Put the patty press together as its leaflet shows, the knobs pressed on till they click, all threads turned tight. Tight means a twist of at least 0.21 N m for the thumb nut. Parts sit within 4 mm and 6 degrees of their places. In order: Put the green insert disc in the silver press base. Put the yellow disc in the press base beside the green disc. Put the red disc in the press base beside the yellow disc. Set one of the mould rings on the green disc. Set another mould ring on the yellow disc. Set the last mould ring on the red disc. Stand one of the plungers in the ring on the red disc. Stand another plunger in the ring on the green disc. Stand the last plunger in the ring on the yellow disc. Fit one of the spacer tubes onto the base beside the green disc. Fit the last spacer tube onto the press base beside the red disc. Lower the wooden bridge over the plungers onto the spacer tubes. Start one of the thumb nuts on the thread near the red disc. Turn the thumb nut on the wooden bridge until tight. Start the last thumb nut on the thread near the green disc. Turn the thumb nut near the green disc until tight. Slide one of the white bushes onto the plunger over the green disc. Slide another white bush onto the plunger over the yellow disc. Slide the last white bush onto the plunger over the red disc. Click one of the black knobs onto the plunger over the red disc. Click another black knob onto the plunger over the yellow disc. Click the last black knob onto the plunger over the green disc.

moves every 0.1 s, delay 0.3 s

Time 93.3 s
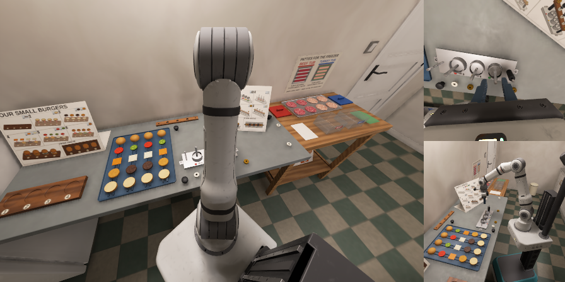C547 R513634389506599489586500551032e507523320 E457547

R500500500 B443496614
B444495619
B446493618
B451494614
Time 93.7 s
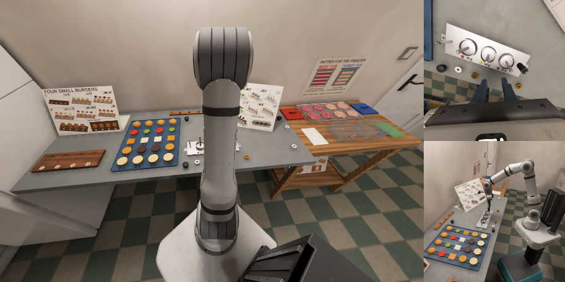C547 R513634389506599490586500552032e507523321 E457547

B455492607
B460490589
B468492568
R501500501 B479494547
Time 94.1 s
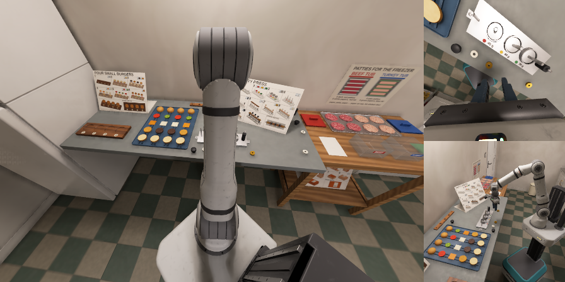C547 R513634389506599490586500552032e508523321 E457547

B487491524
R505500501 B495490505
R503501501 B499491495
R497500500500501500500 B500490486
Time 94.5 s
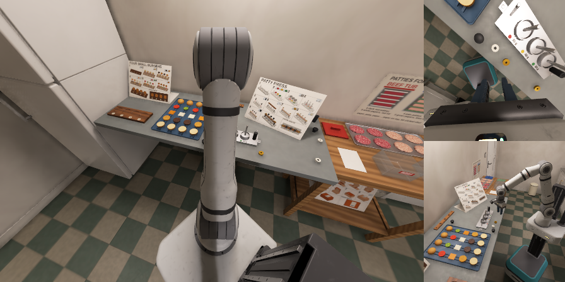C547 R514634389507599490586499552032e509523319 E457547

B501490474
R503500500 B501490461
B502490450
R501500500 B503490441
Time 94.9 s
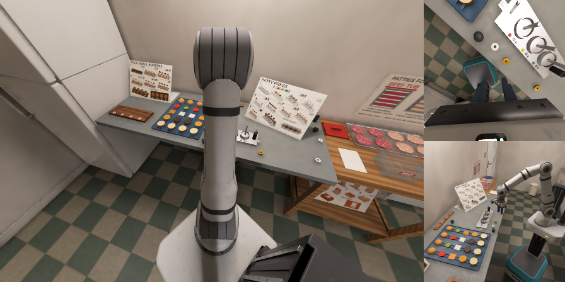C547 R514634389506599490586500551032e508523318 E457547

B503490433
B503490425
R500500500 B503489416
B503489408
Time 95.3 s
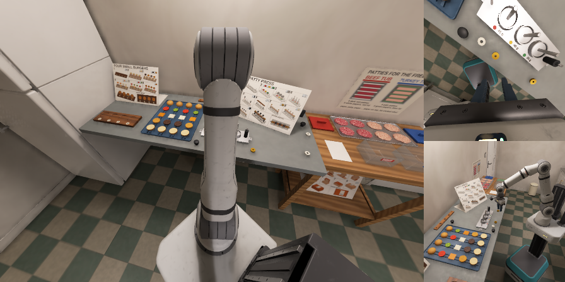C547 R514634389506599490586500551032e507523318 E457547

B503489403
B502489395
R501499499 B503487392
B502487388
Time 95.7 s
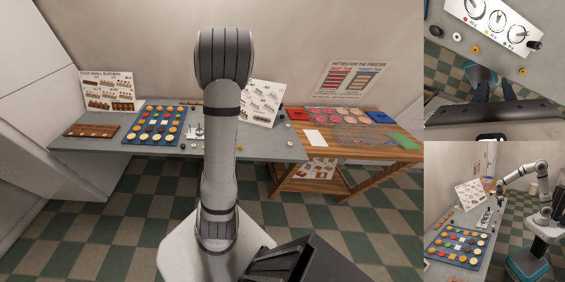C547 R514634389506599489586500551032e507523318 E457547

B501488382
B501485380
B502483383
B500485384
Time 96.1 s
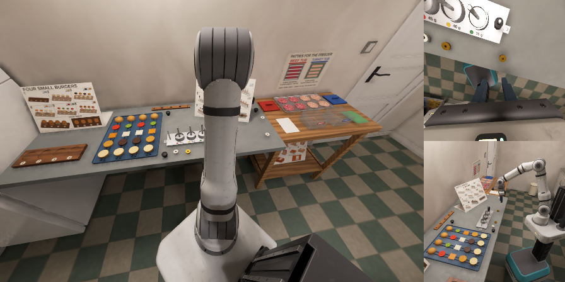C547 R514634389506599489586500551032e507523318 E457547

B499485383
B501481392
B500481400
B496484404
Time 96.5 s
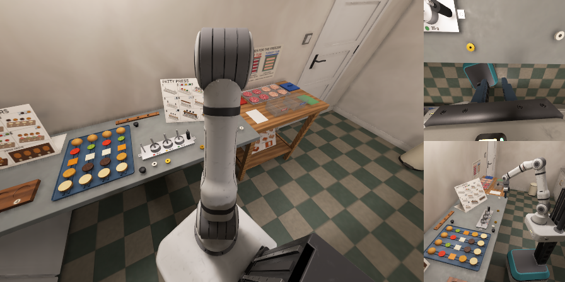C547 R514634390506599489586500551032e507523319 E457547

B500479408
B502475426
B497482442
R498494491 B497481437
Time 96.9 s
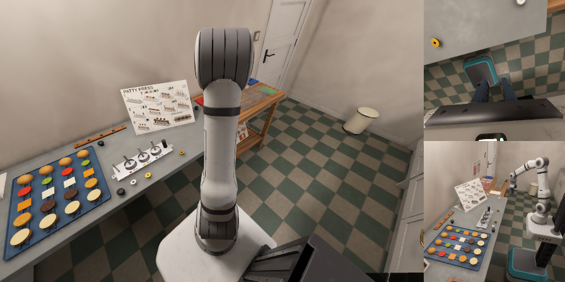C547 R514632391506599491586500551032e506523321 E457547

R500498498 B497477441
B497478440
B498479440
B501477448
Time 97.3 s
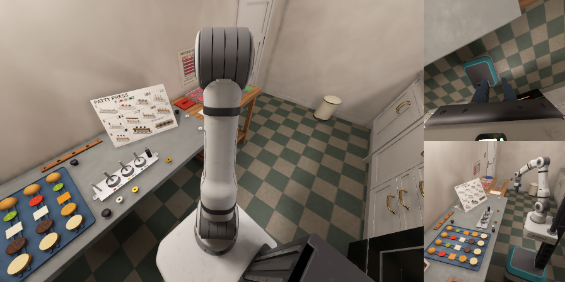C547 R514633390506599490586500551032e507523319 E457547

B502476460
B501478470
hold
R500500500
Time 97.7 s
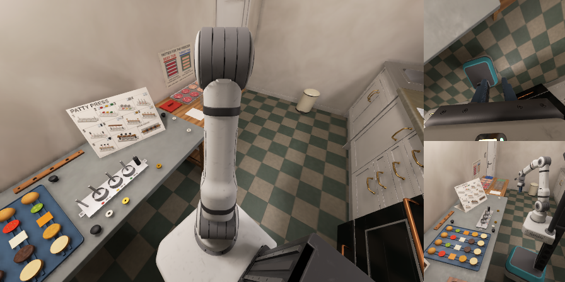C547 R514634389506599489586500551032e507523318 E457547

hold
hold
hold
R500499500
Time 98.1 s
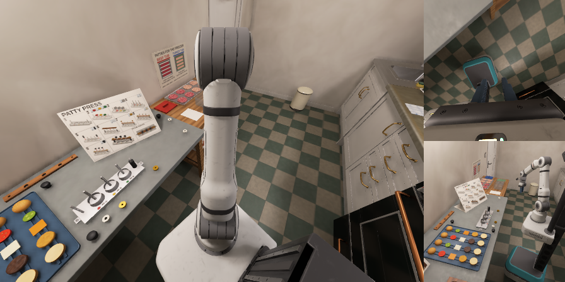C547 R514634389506599489586500551032e508523318 E457547

hold
hold
hold
B500500500
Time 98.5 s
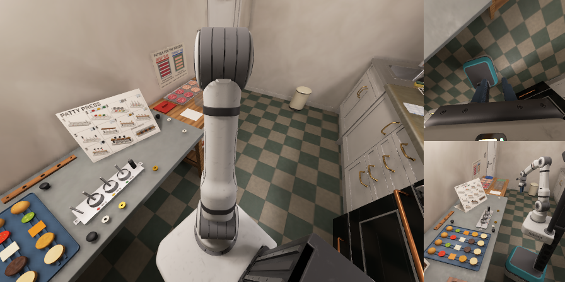C547 R514634389506599489586500551032e508523318 E457547

B504500499
B514500497
B525500497
B533501498
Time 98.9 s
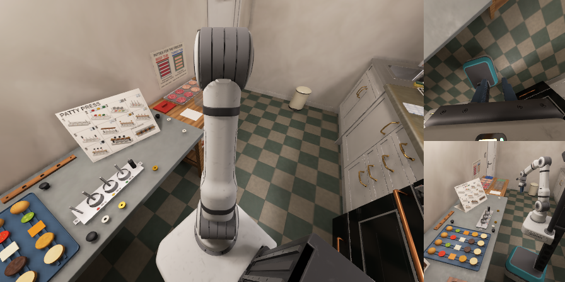C547 R514634389506599489586500551032e508523318 E457547

B540501495
B545501491
B548501488
B550501485
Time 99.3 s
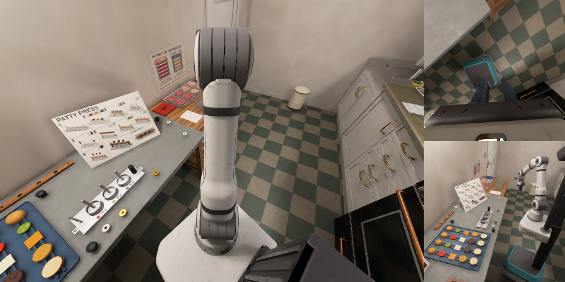C547 R514634389506599490586500551032e509523317 E457547

B550500483
B547500483
B541500485
B534500488
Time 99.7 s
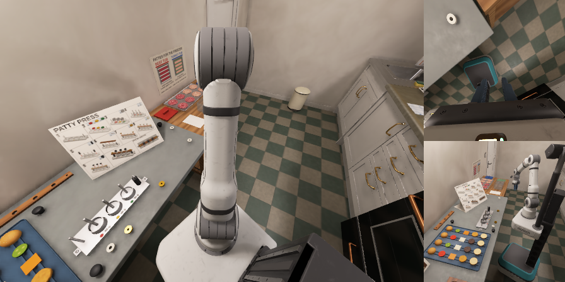C547 R514634389506599490586500551032e509523317 E457547

B526499492
B516499496
hold
hold
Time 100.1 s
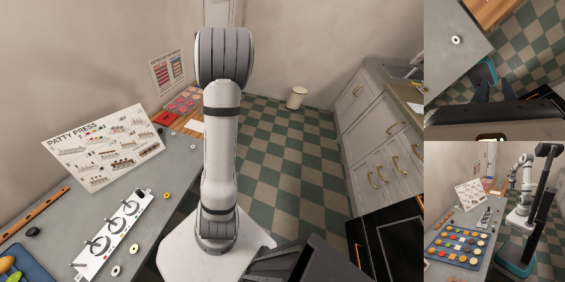C547 R514634389506599489586500551032e509523317 E457547

hold
hold
hold
hold
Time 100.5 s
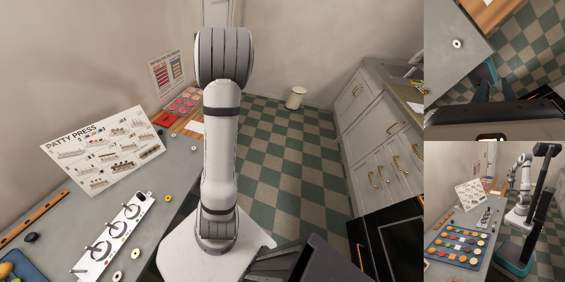C547 R514634390506599490586500551032e508523319 E457547

B500500500 E503500
E521501
E551504
E587507
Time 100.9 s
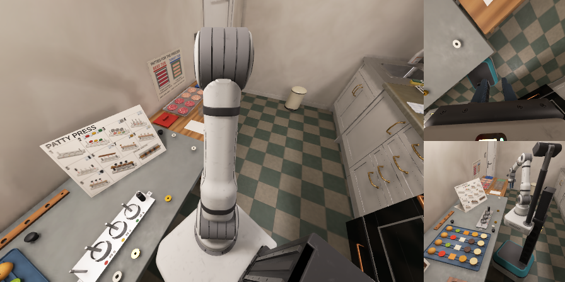C547 R514634389506599490586500551032e508523318 E457547

E618509
E639511
E645511
E637510
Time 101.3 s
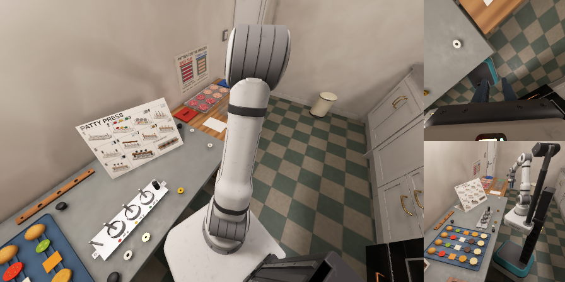C548 R547633384504599489595500531032e527523315 E469548

E614508
E580506
hold
hold
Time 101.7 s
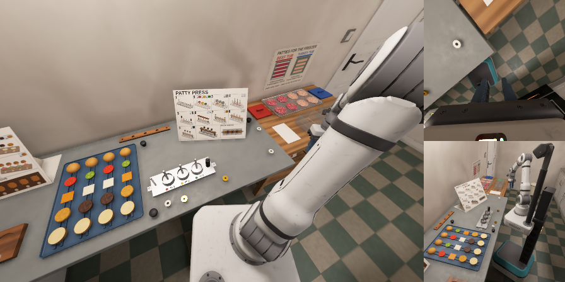C551 R624632334497599488597500474032e570522288 E502551

hold
hold
hold
hold
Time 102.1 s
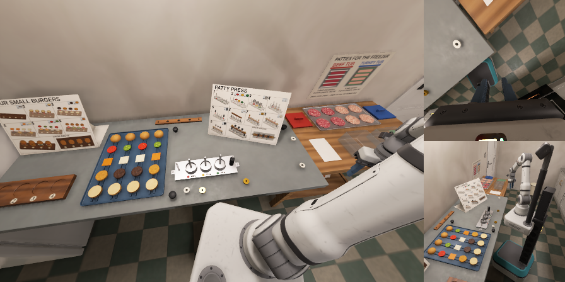C552 R643632307494599489589500455032e580521273 E514551

hold
R499490503500499500510
R498480509501498499500
R496474526504493498500
R493475543506489497500
R491480560508485497500
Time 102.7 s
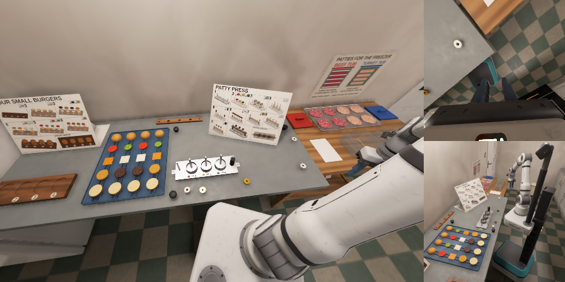C552 R643630307495599489589500455037e580521273 E515552

R489486568510483497500
R488490571511481498500
R487490571512481498500
R487490572512481499500
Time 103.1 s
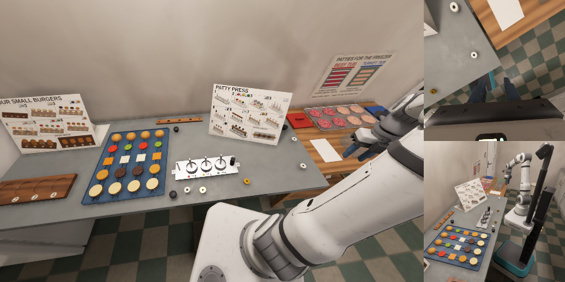C552 R641621326500600498595500470042e575520275 E515552

R487490572512482500500
R487492572511483500500
R487495572510484501500
R487498572509485501500
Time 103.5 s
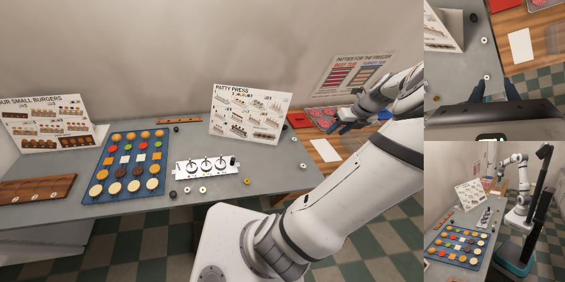C552 R636616355501599513600500496042e576522283 E515552

R488502572508487501500
R488506571507490501500
R488509571506492502500
R489510571506492502500
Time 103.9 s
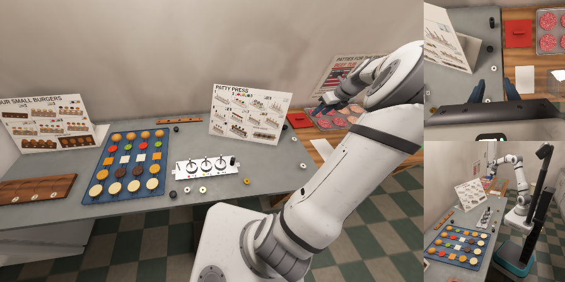C552 R630615387495596526598500520042e581531300 E515552

R489512570505492501500
R489516569505493501500
R489523566505494502500
R492537555504495502500
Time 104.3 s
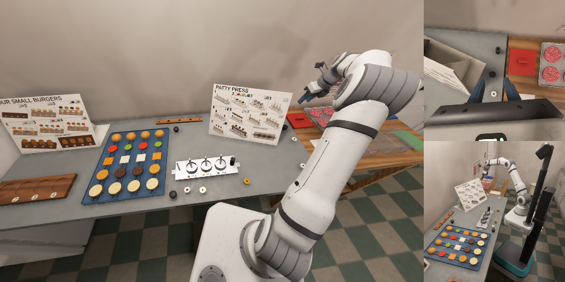C552 R626618412490594531595500530042e584542313 E515552

R495550541503496501500
R497557523
R500556508
R501545500501500500500
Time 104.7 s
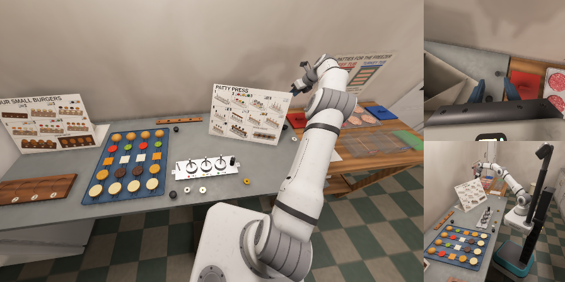C552 R622629436485593534592501538042e588566331 E515552

R501531499
R501516500
hold
hold
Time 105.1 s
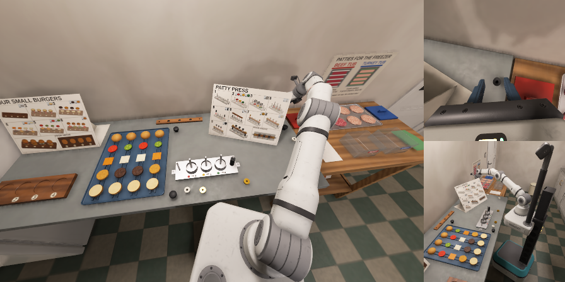C552 R621649440485592535592500540042e589578337 E515552

hold
hold
R502507500
R503515499
R503524499
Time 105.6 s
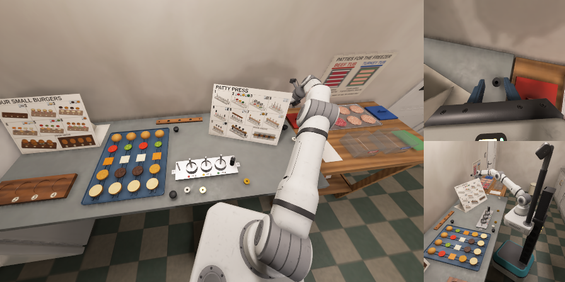C552 R622652440485592536592500540042e590579338 E515552

R502526500
R501522500
R501514500
R500507500
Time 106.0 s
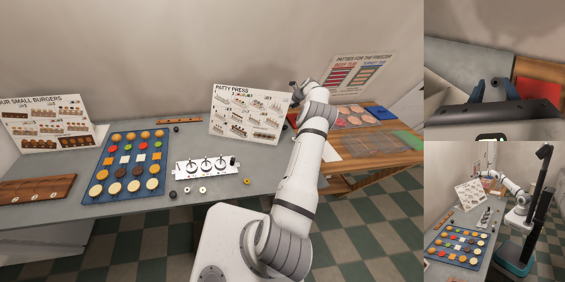C552 R622657440485592536592500539042e591582338 E515552

hold
R500500500
R500499499500500500472
hold
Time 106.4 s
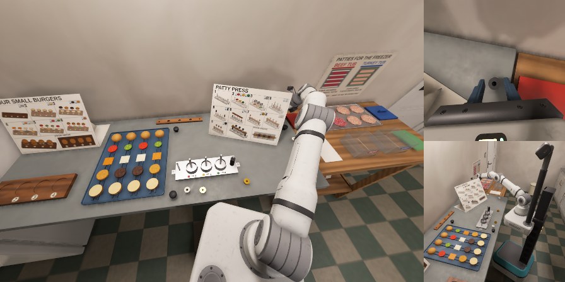C552 R623664440485592536592500540042e591585339 E515552

hold
R500500500
hold
hold
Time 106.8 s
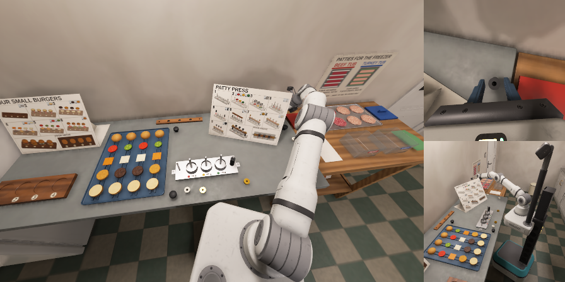C552 R623664440485592536592500540042e591585339 E515552

hold
hold
R500489497
R501477492
R503466475
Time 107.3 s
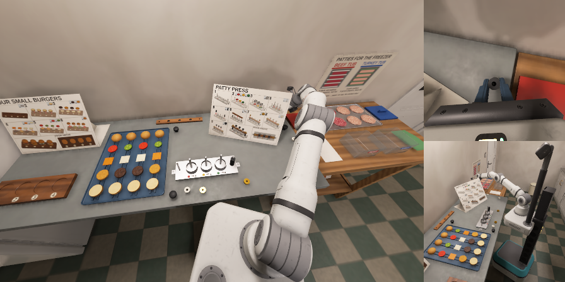C552 R623664440485592536592500540023e591585339 E515552

R506462458
R507459446
R507460442
R504461441
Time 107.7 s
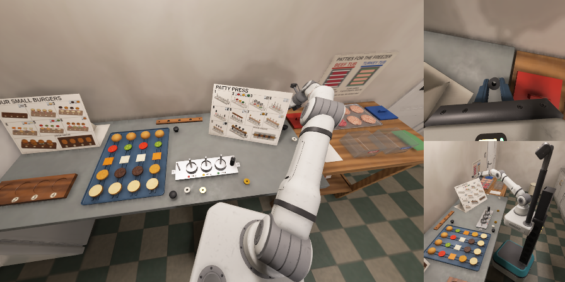C552 R624655433485592536592500539023e591577335 E515552

R500462441
R487466442499501500500
R472472446
R456481454499502500500
